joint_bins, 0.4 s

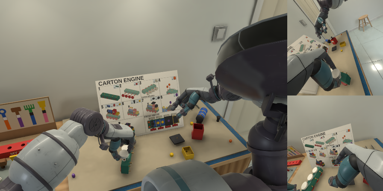R joints 99 65 -76 131 59 -48 103, 627 -83 208, -3 75 -66, 97 -15 -22, 34, tips 22 20 154, 21 95 155, 9 55 92. L joints 66 64 -40 128 85 -65 -18, 550 184 115, 1 -3 -100, -35 94 -4, 20, tips 22 -30 153, 23 -83 155, 9 -56 78. Torso joints 419. Base. Camera -66 326 822, 78 -28 -56, -33 -94 2

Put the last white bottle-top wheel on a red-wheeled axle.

128 128 128 128 128 128 128 73 128 128 128 128 128 128 128 128 128 130 126 126 128 124 125 130 9 128 128 128 128 128 128 128 128 128 128 128 128 128
